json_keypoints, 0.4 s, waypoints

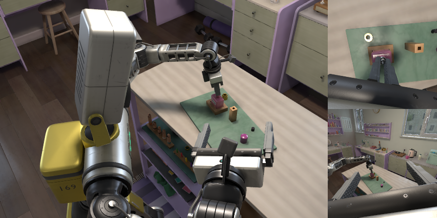R 342 -202 536, 42 90 -9, 89 -38 25, 110. L 472 398 106, 18 -2 -98, -4 -100 1, 10. Base. Camera 183 -608 1008, 4 72 -69, 99 -13 -8
{"right": {"points": [291.9, -310.1, 547.1, 284.3, -176.6, 519.9, 399.7, -226.6, 552.6]}, "left": {"points": [450.0, 399.9, 224.3, 470.9, 382.5, 106.4, 472.3, 413.0, 106.1]}, "base": [0.0, 0.0, 0.000]}

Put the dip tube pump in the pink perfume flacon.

{"right": {"points": [292.3, -309.8, 547.0, 284.6, -176.3, 519.7, 400.1, -226.3, 552.4]}, "left": {"points": [450.9, 400.2, 224.4, 470.7, 375.6, 106.5, 472.6, 420.0, 106.0]}}
